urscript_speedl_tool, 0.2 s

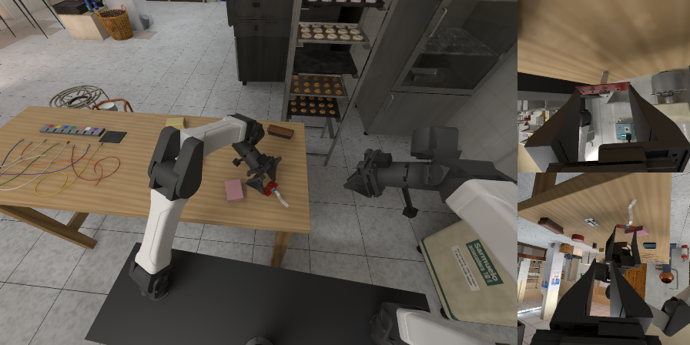R 253 458 305, -62 59 51, -62 3 -79, 20. L 31 597 391, 62 64 -46, 60 -1 80, 64. Camera 648, 0 80 60, 100 0 0

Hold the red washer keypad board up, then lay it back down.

speedl(in_tool([0.000, 0.000, 0.000, 0.00, 0.00, 0.00]), a=5) # right
rq_move(189) # right
speedl(in_tool([0.006, 0.000, 0.000, 0.00, 0.00, 0.00]), a=5) # left
rq_move(48) # left
